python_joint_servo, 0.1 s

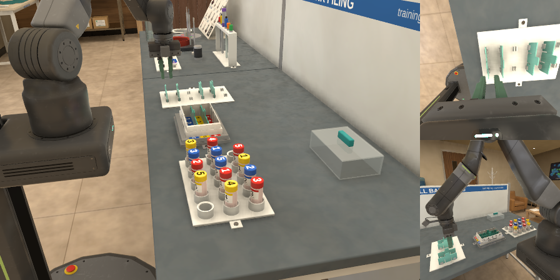R joints -63 50 86 0 45 -27, 349 431 106, 0 0 -100, 100 1 0, 18. Torso joints 525. Base. Camera 289 -889 502, 14 88 -46, 98 -18 -3
arm.servo_j([-1.105, 0.869, 1.493, -0.003, 0.782, -0.470])
arm.gripper.move(0.018)
torso.move(0.525)
base.move(0.000, 0.000, 0.000)

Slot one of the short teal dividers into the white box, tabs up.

arm.servo_j([-1.130, 0.936, 1.454, 0.002, 0.750, -0.450])
